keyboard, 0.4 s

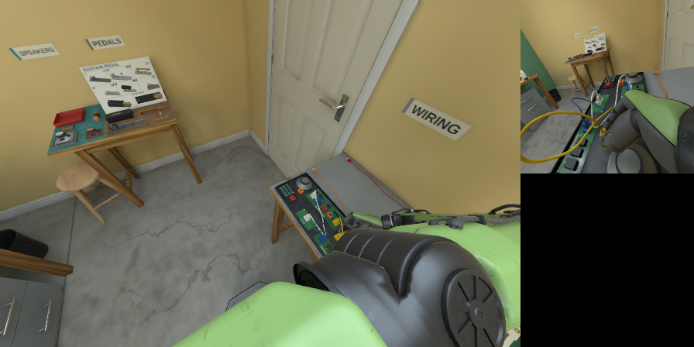R 322 670 237, -63 68 -38, -47 5 88, 4, tips 14 33 124, 16 59 125, 7 45 62, -10 44 56. Base. Head -29 52. Camera 722, 0 78 62, 100 0 0

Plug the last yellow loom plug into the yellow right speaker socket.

> x4
